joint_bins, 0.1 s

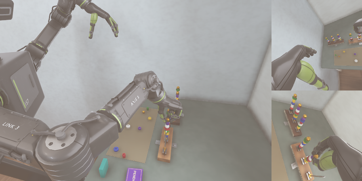R joints 85 37 -80 83 62 -67 40, 626 -166 138, 0 0 -100, 99 16 0, 6, tips 15 36 123, 24 56 125, 6 58 125, -10 40 63, -21 39 56. L joints 137 39 -89 101 -81 96 -118, 425 141 438, 0 0 -100, -100 0 0, 96, tips 15 12 123, 21 -106 124, 4 -106 125, -13 -107 122, -28 -104 102. Torso joints 368. Base. Camera 393 -632 544, 19 86 -47, 97 -24 -4

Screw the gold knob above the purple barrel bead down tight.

128 127 127 129 124 124 137 0 128 128 128 128 128 128 128 128 128 128 128 128 127 129 127 128 128 128 128 128 128 128 255 128 128 128 128 128 128 128 128 128 128 128 128 128 128 128 128 128 128 128
